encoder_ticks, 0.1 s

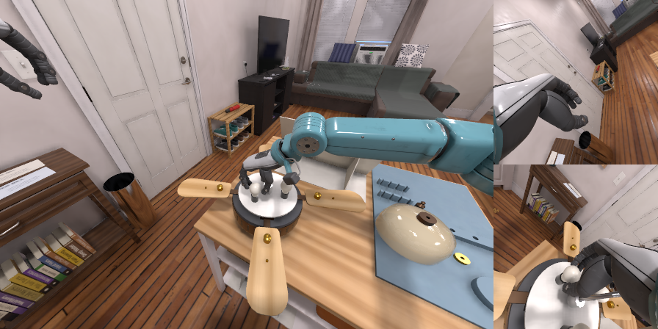R joints 108 32 -98 104 86 -48 15, 506 -26 188, 0 0 -100, 50 86 0, 37, tips 14 20 125, 21 73 126, 4 72 126. L joints 142 75 -89 109 80 -79 36, 507 388 466, 34 1 -94, -94 -5 -34, 26, tips 15 -26 124, 21 -68 125, 5 -68 125. Torso joints 257. Base. Head 0 39. Camera 174 0 543, 78 0 -63, 0 -100 0
3272,2413,928,3232,3027,1499,2222,37,14,20,125,21,73,126,4,72,126,3658,2904,1031,3283,2957,1147,2462,26,15,-26,124,21,-68,125,5,-68,125,257,0,0,2048,2048,2492

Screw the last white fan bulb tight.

3212,2392,999,3118,3240,1435,1804,37,15,21,125,21,73,126,4,72,125,3659,2904,1031,3283,2957,1147,2462,26,15,-26,124,21,-68,125,5,-67,125,257,0,0,2048,2047,2493
